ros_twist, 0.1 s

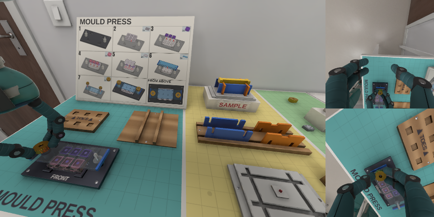R 397 190 47, 0 0 -100, 72 -70 0, 16, tips 0 -17 145, 12 16 146, -12 17 146. L 451 367 139, 0 0 -100, 94 -35 0, 50, tips 0 34 146, 12 -33 146, -12 -32 146. Base. Head -12 34. Camera 195 -18 241, 81 -17 -57, -20 -98 0

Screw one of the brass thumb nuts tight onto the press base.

right_twist: {linear: {x: 0.004, y: 0.004, z: 0.000}, angular: {x: 0.05, y: -0.01, z: -2.26}}
right_gripper: {position: 0.002}
right_thumb: {thumb_x: 0.000, thumb_y: 0.000, thumb_z: 0.000}
right_index: {index_x: 0.000, index_y: 0.000, index_z: 0.000}
right_middle: {middle_x: 0.000, middle_y: 0.000, middle_z: 0.000}
left_twist: {linear: {x: 0.000, y: 0.000, z: 0.000}, angular: {x: 0.00, y: 0.00, z: 0.00}}
left_gripper: {position: 0.050}
left_thumb: {thumb_x: 0.000, thumb_y: 0.000, thumb_z: 0.000}
left_index: {index_x: 0.000, index_y: 0.000, index_z: 0.000}
left_middle: {middle_x: 0.000, middle_y: 0.000, middle_z: 0.000}
cmd_vel: {linear: {x: 0.000, y: 0.000}, angular: {z: 0.00}}
head: {pan: 0.00, tilt: 0.00}
